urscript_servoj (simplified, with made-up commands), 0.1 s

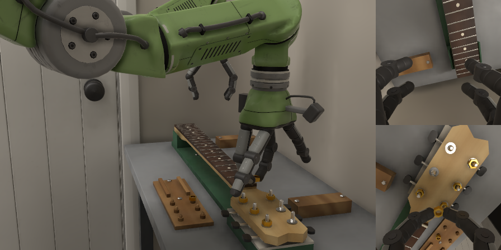R joints -20 -28 76 51 137 123 -57, 436 -65 959, -1 0 -100, -82 -57 1, 126, tips 18 -104 128, 18 103 128, -18 12 145, -18 -13 145. L joints 28 3 45 65 119 149 76, 482 412 1014, 0 0 -100, -97 26 0, 66, tips 19 41 146, 18 -41 146, -18 -41 146, -18 41 146. Torso joints 847. Base. Camera 159 -706 1222, 22 94 -24, 97 -23 0
right: servoj([-0.3530, -0.4806, 1.3251, 0.8824, 2.3972, 2.1524, -0.9971])
right: rq_move(0)
right: set_thumb([0.018, -0.104, 0.128])
right: set_index([0.018, 0.103, 0.128])
right: set_middle([-0.018, 0.012, 0.145])
right: set_ring([-0.018, -0.013, 0.145])
left: servoj([0.4908, 0.0553, 0.7822, 1.1381, 2.0812, 2.5951, 1.3293])
left: rq_move(122)
left: set_thumb([0.019, 0.041, 0.146])
left: set_index([0.018, -0.041, 0.146])
left: set_middle([-0.018, -0.041, 0.146])
left: set_ring([-0.018, 0.041, 0.146])
set_torso([0.847])
set_base([0.000, 0.000, 0.0000])

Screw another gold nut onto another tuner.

right: servoj([-0.3243, -0.4446, 1.3777, 0.7545, 2.4296, 2.0835, -1.4413])
right: set_thumb([0.018, -0.103, 0.128])
right: set_index([0.018, 0.104, 0.129])
right: set_middle([-0.018, 0.005, 0.142])
right: set_ring([-0.018, -0.005, 0.142])
left: rq_move(121)
left: set_index([0.018, -0.042, 0.146])
left: set_middle([-0.018, -0.042, 0.146])
left: set_ring([-0.018, 0.042, 0.146])
set_base([0.000, 0.000, 0.0002])
